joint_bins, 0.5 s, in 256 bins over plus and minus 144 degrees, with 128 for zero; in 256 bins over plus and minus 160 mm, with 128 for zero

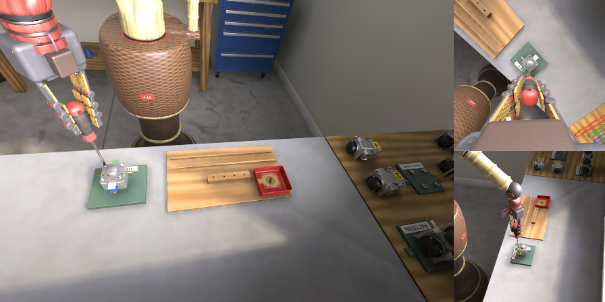R joints 5 9 29 91 -1 50 -57, 591 -54 253, 1 -2 -100, 80 -61 2, 30. Torso joints 263. Camera 952 172 601, -61 17 -77, 12 98 13

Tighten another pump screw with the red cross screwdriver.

128 128 128 129 128 127 72 42 128
